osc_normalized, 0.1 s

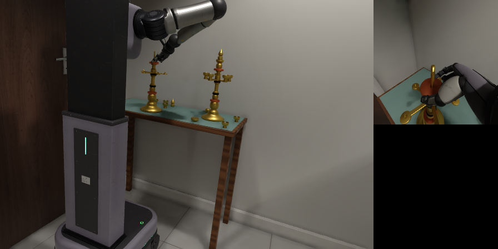R 401 28 1056, -17 68 -72, 97 25 0, 35, tips 12 7 105, 12 72 105, 5 38 53, -8 36 47. Base. Camera -908 -721 1089, 90 35 -25, 38 -92 10

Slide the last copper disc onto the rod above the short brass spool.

[0.000, 0.000, 0.000, 0.000, 0.000, 0.000, 0.02, 0.000, -0.010, 0.000, -0.001, 0.010, 0.000, 0.000, 0.000, 0.000, 0.000, 0.000, 0.000, 0.000, 0.000, 0.000]
